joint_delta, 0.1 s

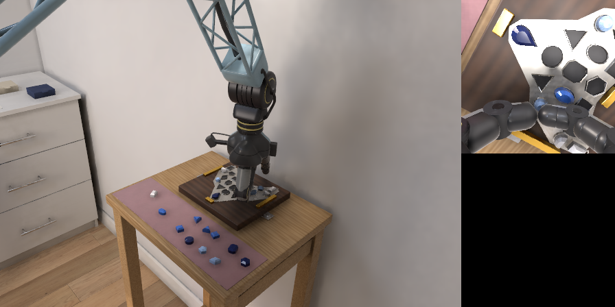R joints 3 52 7 90 -10 38 -15, 797 22 916, 0 0 -100, 91 40 0, 0, tips 0 -13 157, 30 118 163, 0 10 159, -30 118 162. Torso joints 613. Camera 155 -405 1449, 70 53 -48, 61 -79 3

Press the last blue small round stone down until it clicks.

R482473468549539474601519t500491501i500507494m500510500r500507494
